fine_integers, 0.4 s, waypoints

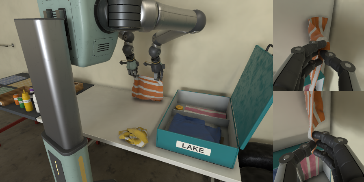R 607 -57 243, 43 11 -90, 87 22 44, 0, tips 0 -15 144, 23 -4 145, 0 2 148, -23 -6 144. L 561 120 243, 43 10 -90, 87 21 44, 0, tips 0 12 145, 23 7 144, 0 -6 149, -23 5 144. Base. Camera -384 -642 648, 72 57 -41, 62 -79 -1
60658,-5707,24318,17303,22196,5171,0,0,-1471,14366,2303,-360,14467,0,242,14762,-2303,-621,14385,56132,12008,24299,17420,22069,5140,0,0,1193,14494,2303,675,14361,0,-559,14876,-2303,459,14435,0,0,0

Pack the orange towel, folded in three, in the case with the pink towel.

49148,-8795,13191,18450,23684,2483,0,0,-682,14059,2303,-571,14365,0,-662,14347,-2303,-553,14386,44516,9105,13060,18535,23610,2474,0,0,-78,13975,2303,690,14359,0,650,14377,-2303,601,14365,-6,7,4
